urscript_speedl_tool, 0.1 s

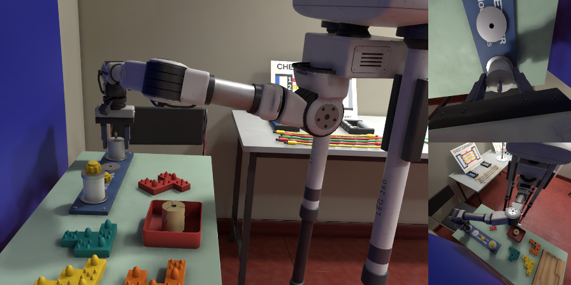R -281 419 1168, 0 100 0, -99 0 -11, 54. Base. Camera 477, 2 32 95, 100 -5 0

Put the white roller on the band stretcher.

speedl(in_tool([0.000, 0.000, 0.000, 0.00, 0.00, 0.00]), a=5)
rq_move(93)
set_base([0.000, 0.000, 0.00])
